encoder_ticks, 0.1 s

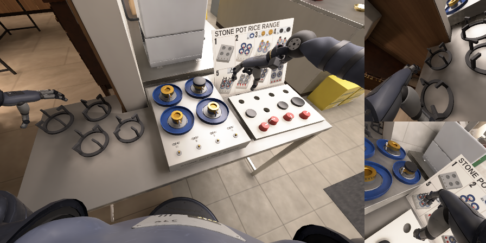R joints 95 46 -101 79 110 -49 -24, 641 -214 119, 0 1 -100, 65 76 1, 74, tips 15 2 125, 24 91 126, 6 91 126, -10 40 66, -21 39 59. L joints 68 96 -82 82 125 -51 -55, 434 587 69, 0 -1 -100, -89 45 -1, 96, tips 15 35 107, 21 -129 108, 4 -129 109, -12 -130 106, -31 -124 84. Torso joints 645. Base. Camera 122 7 526, 58 5 -82, 9 -100 0
3133,2574,902,2941,3296,1490,1776,74,15,2,125,24,91,126,6,91,126,-10,40,66,-21,39,59,2825,3137,1116,2979,3470,1463,1426,96,15,35,107,21,-129,108,4,-129,109,-12,-130,106,-31,-124,84,645,0,0,2048

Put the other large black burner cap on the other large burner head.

3118,2625,903,2926,3296,1492,1750,74,15,2,125,24,91,126,6,91,126,-10,40,65,-21,39,59,2825,3137,1117,2979,3469,1463,1427,96,15,35,107,21,-129,108,4,-129,109,-13,-130,105,-31,-124,84,644,0,0,2048
